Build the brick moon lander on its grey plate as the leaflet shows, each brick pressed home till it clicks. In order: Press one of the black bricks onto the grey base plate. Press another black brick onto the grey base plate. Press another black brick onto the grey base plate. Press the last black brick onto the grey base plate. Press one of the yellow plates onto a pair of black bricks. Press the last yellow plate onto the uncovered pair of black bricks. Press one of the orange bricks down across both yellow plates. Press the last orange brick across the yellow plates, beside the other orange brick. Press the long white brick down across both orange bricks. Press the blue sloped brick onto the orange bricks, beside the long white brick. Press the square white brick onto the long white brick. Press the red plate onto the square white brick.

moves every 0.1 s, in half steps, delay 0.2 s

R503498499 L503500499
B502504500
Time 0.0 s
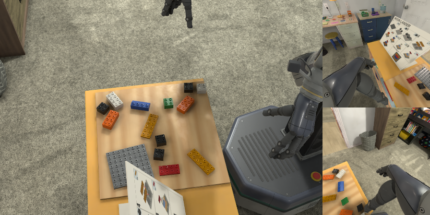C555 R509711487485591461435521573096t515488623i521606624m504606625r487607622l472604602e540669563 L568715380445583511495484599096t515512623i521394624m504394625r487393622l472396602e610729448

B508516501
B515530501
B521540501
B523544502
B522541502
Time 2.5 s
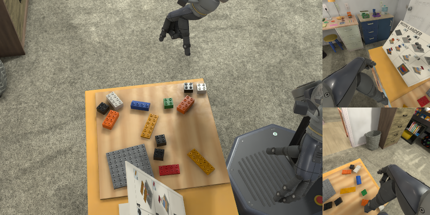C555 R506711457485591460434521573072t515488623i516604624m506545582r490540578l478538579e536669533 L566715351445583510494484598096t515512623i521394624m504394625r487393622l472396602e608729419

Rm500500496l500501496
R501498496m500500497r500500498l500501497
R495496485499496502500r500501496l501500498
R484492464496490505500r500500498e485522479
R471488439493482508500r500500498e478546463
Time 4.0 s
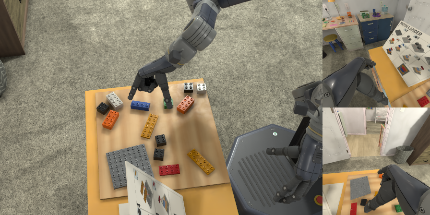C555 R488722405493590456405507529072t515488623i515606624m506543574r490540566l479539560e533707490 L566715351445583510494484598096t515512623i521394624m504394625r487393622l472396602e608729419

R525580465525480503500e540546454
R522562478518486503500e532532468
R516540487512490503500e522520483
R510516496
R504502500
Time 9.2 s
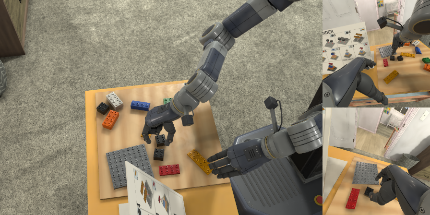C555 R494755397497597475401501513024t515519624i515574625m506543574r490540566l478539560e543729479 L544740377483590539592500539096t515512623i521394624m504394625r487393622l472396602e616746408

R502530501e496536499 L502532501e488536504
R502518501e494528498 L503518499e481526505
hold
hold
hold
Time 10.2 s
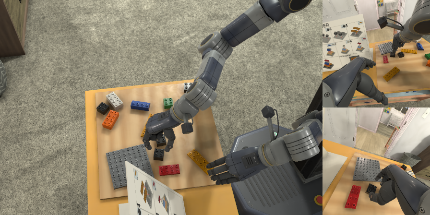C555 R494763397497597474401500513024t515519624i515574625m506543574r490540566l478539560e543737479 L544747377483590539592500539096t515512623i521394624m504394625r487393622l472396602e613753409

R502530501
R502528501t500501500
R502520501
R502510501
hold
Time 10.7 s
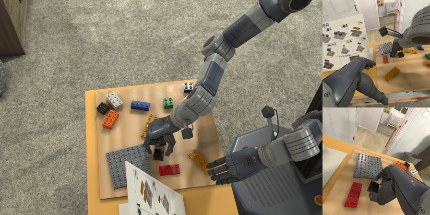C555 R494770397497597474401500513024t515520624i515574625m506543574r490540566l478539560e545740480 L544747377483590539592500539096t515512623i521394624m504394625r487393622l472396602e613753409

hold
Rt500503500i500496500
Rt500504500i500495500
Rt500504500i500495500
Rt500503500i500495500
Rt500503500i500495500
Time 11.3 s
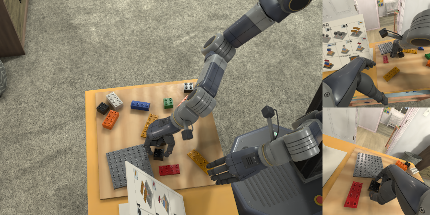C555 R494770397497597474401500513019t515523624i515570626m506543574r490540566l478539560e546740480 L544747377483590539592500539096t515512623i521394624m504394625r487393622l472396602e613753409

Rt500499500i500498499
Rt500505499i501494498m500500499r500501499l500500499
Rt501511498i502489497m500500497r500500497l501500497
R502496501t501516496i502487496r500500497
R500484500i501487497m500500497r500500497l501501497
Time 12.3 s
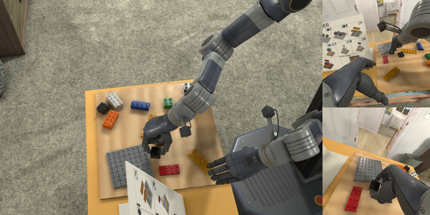C555 R489763394498597475400500507015t515526624i515567625m506543568r490540560l479540555e541736477 L544747377483590539592500539096t515512623i521394624m504394625r487393622l472396602e613753409

R421486449498466499500m500500497r500501498l500501498e465444464
R423488450497468501500
R433502456499472502500
R449518467499478502500i502486496m500501499r500501499l500501499
R471526482
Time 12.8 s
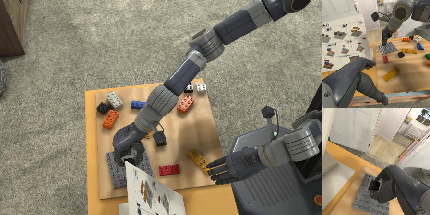C555 R468761379507597476403501475015t515526624i515567625m506543564r490541557l478541552e533721466 L544747377483590539592500539096t515512623i521394624m504394625r487393622l472396602e613753409

R491528496499496502500 L501500503
R502520501m500501499r499501499
hold
hold
hold
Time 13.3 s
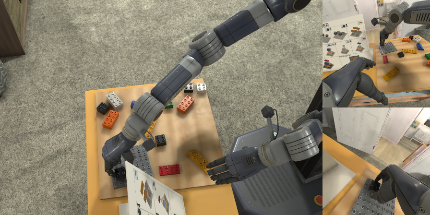C555 R466766378507597476404500472016t515526624i515567625m506545563r490542556l478542551e533719462 L544747377483590539592500539096t515512623i521394624m504394625r487393622l472396602e613753409

R501500503498500499500
R504502501496498499500
R504504501
R502506501
R502506501
R502506501
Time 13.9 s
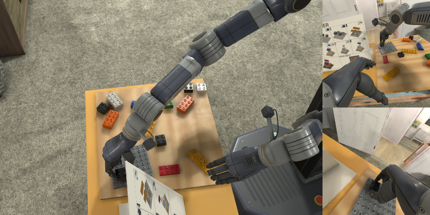C555 R466767378508596474404500471016t515526624i515567625m506545563r490542556l478542551e533720463 L544747377483590539592500539096t515512623i521394624m504394625r487393622l472396602e613753409

R502512501
R502518501
R503526503
R503534503
R503532503
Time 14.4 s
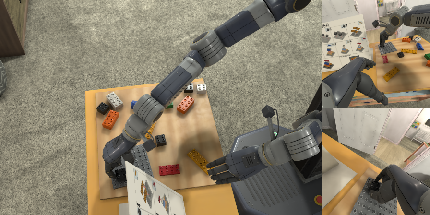C555 R466768377507596474404499471016t516525624i515566625m506545563r490542556l478542551e534721462 L545747377483590539592500539096t515512623i521394624m504394625r487393622l472396602e613753409

R505530504503502499500
hold
hold
R504516501t500511498i502490498
R504504501t500504499i501497499
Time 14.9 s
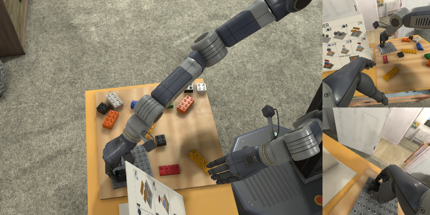C555 R465769377507596473404499471016t516525624i515566625m506545563r490542556l478542551e534721462 L545747377483590539592500539096t515512623i521394624m504394625r487393622l472396602e613753409

R504496501t500499500i500501500
R506488502t500498500i499502500
R506476502t500497500i499503500
R505464504t499502500i500499500m500498512r500498510l501497508
R510456513t499509499i501493499m500498510r500498509l501498507e490492520
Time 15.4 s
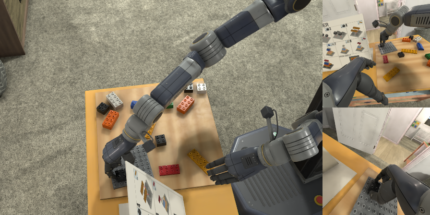C555 R466768377508596474404500472019t516522624i515568625m506545563r490542556l478542551e534721463 L544747377484590539592500539096t515512623i521394624m504394625r487393622l472396602e613754409

R517456526498502499500t500514497i502487497m500500504r500500504l501499503
R532470554498504499500t500503501i500497501m500501503r500500503l500500502
R549488578498506499500t500499502i500501502
R556496587498508499500t499498502i499501502
R558498588498508499500t500504500i500495500
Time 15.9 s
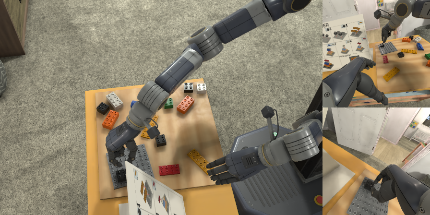C555 R472758389506596473403499475009t515530624i516563625m506543573r490540565l478539559e534727476 L544747377483590539592500539096t515512623i521394624m504394625r487393622l472396602e613753409

R558500588498508499500t500506500i500494500e542552573
R558500588496508499500t500506500i501494500e550548569
R557500589497506497500t500505500i501494500e560546560
R557498589499506497500t500505500i501494500e567544553
R558500588498508499500t500505500e575544543
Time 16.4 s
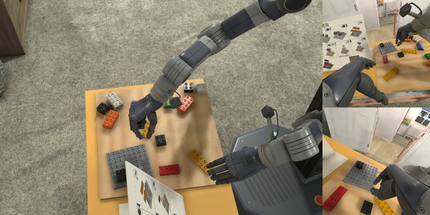C555 R486758410504595469402498482000t515535625i516556626m506544574r490540566l478539559e548742496 L544747377484590539592500539096t515512623i521394624m504394625r487393622l472396602e613753409

R558500588498508499500t500505500i500497499
R558500588499506497500t500503499i500496499
R557500589499506497500t500505498i500496499m500500498r500500498l501500499
R558500588499508497500
R558500588501508498500t501506498i501495498m500500497r500500497l501501498
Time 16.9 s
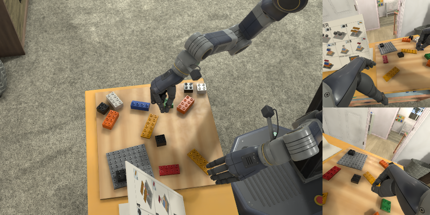C555 R503757437502594466401499490000t515539625i517551625m506544574r490540566l478539559e574754504 L544747377484590539592500539096t515512623i521394624m504394625r487393622l472396602e613753409

R558500588500506500500m500500497l500501498
R557502585498506499500t500504499i500497499r500501498l500501498
R549512576498506499500t500504499i500501500m500499500r500501500l500500499
R540524561501504498500t500504499m500500502r500500501l500499501
R526534536501502498500
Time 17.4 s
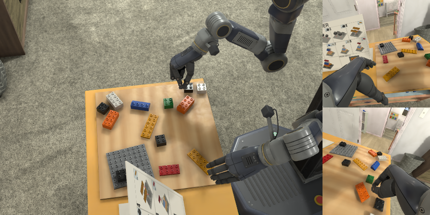C555 R516757459500593464400499497000t515538625i517549625m506544570r490541562l479540556e604758480 L544747377483590539592500539096t515512623i521394624m504394625r487393622l472396602e613753409

R512534513m500500502r500500501l501500502e525484448
R503522503r500500501
Rm500500501r500500501
Rt500503499i500501500
hold
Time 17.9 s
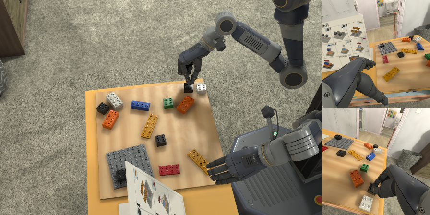C555 R521764465500593464400500499000t515538625i517549625m506543573r490541565l479540558e611755468 L544747377483590539592500539096t515512623i521394624m504394625r487393622l472396602e613753409

hold
Rt500504499
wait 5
Rt500503499
hold
hold
Rt500504499
hold
R500506500m500500499
R500514500
R502516501500502500500t500503499
R501514503
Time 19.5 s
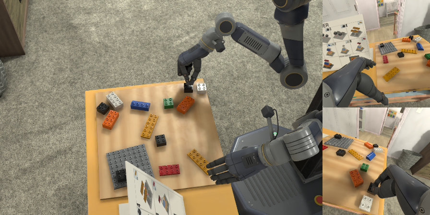C555 R520765465500593464400500498000t515538625i517549625m506543572r490541565l479540558e611755467 L544747377483590539592500539096t515512623i521394624m504394625r487393622l472396602e613753409

R494510500t500506498i501497499r500500499l500500499
R485510500t500511496i502492496m500500498r500500498l500500498
R478510500t501513496i502491496m500500497r500500497
R478508502t500514496i501491496m500500497r500500497l500500498
R478508500t500516495i501490496m500500497r500500497l500500498
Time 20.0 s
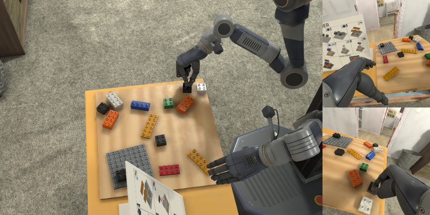C555 R518766465500593464400500499000t516537625i519546624m506544570r490541563l479540557e610756470 L545747377483590539592500539096t515512623i521394624m504394625r487393622l472396602e613753409

R480508501t500518494i500490495m500500497r500500497l500501498
R487506501t500519494i499489495m500500497r500501497l501501498
R496502500t500518494i496488494r500500498l500500498
R497490501t500512496i495493496m500500501r500500501l501499500
R499482502t500504498i498499499m500500505r500499504l500500503
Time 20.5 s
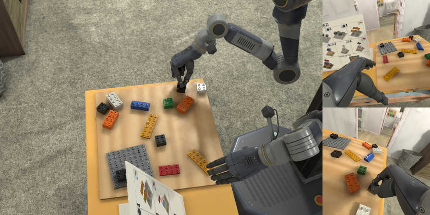C555 R514766465500593464400500499000t515540624i520548625m506544566r490541559l479540553e606758475 L544747377483590539592500539096t515512623i521394624m504394625r487393622l472396602e613753409

R504482500t501490500i498516501m500499507l500499504
R509488499t501495500i499509501m500500506
R507494499t501489500i498514500r500500502l500500502
Rt500484500i498516500m500501502r500500502l500500502
Rt501482500i499519500r500500502
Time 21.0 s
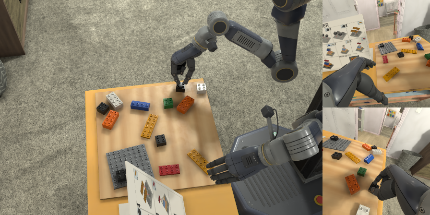C555 R515763465500593464400500499007t515531624i516563626m506543574r490540563l478539558e605758477 L544747377483590539592500539096t515512623i521394624m504394625r487393622l472396602e613753409

R502498501t500487500r500500502
Rl501500501
Rt500498500i500501500
hold
hold
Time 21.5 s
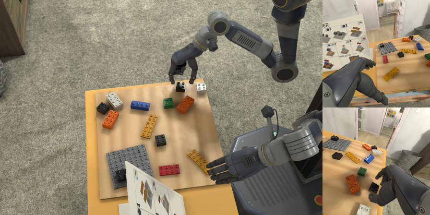C555 R515763465500593464400500499032t515515624i515579626m506544574r490540566l479539560e605758477 L544747377483590539592500539096t515512623i521394624m504394625r487393622l472396602e613753409

Ri500499499
hold
Ri500499500
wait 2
R501500503500506500500
R499502504500514500500
R497502503500518500500
R497502503500516500500
R499508502
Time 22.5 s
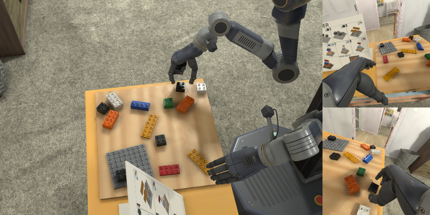C555 R514764466498593464400500506031t515515624i515578625m506544574r490540566l479539560e607757475 L544747377483590539592500539096t515512623i521394624m504394625r487393622l472396602e613753409

R502514501500504500500
R502520501e513492473
R502522501t500504500i500496500
R502518501m500500499
R502510501t501509499i501492499m500500498r500501498l500500498
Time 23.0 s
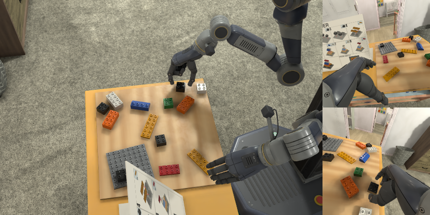C555 R514768466496593464401500513030t515516624i515577625m506544575r490540566l479539560e610756470 L544747377483590539592500539096t515512623i521394624m504394625r487393622l472396602e613753409

R502504501t500501500i500498500m500499500r500500501l500499500
Rt500505499i500494499m500500499r500500499l500500499
Rt499498500i499502500m500500501r500500501l500500501
Rt500502500i500498500
Rt500502501i500497501
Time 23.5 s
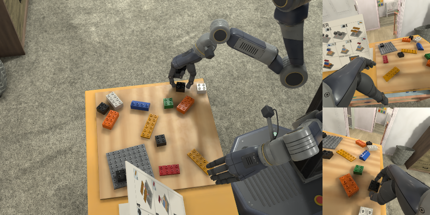C555 R514770466496593464401500513021t515522624i515571625m506543574r490540565l479539559e611755469 L544747377483590539592500539096t515512623i521394624m504394625r487393622l472396602e613753409

hold
Rt500504500i500495500
Rt500501500i500498500
Rt500506499i500493498m500500499l500500499
Rt500512497i501488496m500500497r500500497l500500497
Rt501516496i502484495l501500497
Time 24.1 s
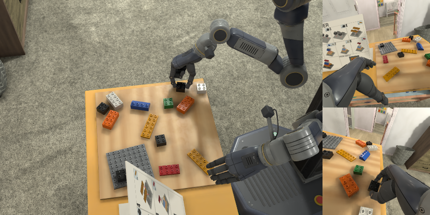C555 R514770466496593464401500513016t515524624i515567625m507543573r490540566l479539559e611755469 L544747377483590539592500539096t515512623i521394624m504394625r487393622l472396602e613753409

R500496500i502486496m500500497r500500497
R501482498m500500497r500500497l501501498
R498466495500498500500i502486496m500500497l501501498
R482458476500496500500m500500497r500500497l500500498
R467458454500492500500m500500497r500500497l500500498
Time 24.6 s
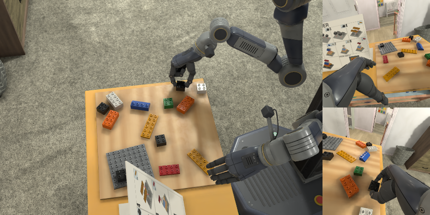C555 R513766465496593464401500512015t515525624i515566625m507544569r491540561l479540555e608757473 L544747377483590539592500539096t515512623i521394624m504394625r487393622l472396602e613753409

R455470435500488500500e391504648
R443484421500488500500m500500497r499501498l500501498e371482623
R436490412499488502500e367466580
R436494412497486501500
R436494412497486501500m500501498r500501498l500501499
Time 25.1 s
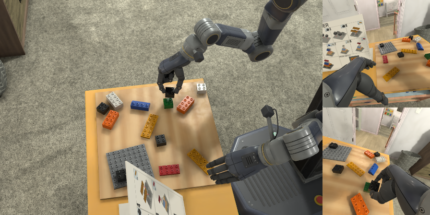C555 R500759447500594465400500502015t515525624i515566625m507544564r490541558l479540552e578755505 L544747378483591539592500539096t515512623i521394624m504394625r487393622l472396602e613753409

R437494410497486501500
R437496410499486502500
R436496412499488502500r500502499e413452465
R436496412497488501500e422448458
R436496412497486501500e431448447
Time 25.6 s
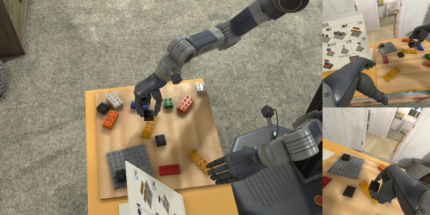C555 R480758420505594465401501487016t515525624i515566625m507545563r490543556l478541551e549742501 L544747377483590539592500539096t515512623i521394624m504394625r487393622l472396602e613754409

R436498412499486502500e439448437
R437500415499486502500e448446432
R445508422497488501500e461452431
R452520436497490501500e477462435
R472532463e492482456
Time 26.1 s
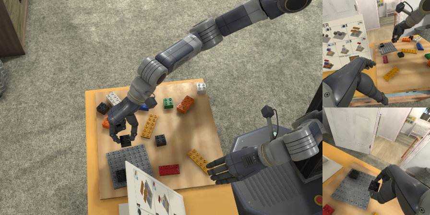C555 R465759398510593466403501475016t515525624i515566625m507545563r490543556l478541551e533727484 L544747377483590539592500539096t515512623i521394624m504394625r487393622l472396602e613754409

R490536487
R499526502499500502500
R501510503
R501502503
hold
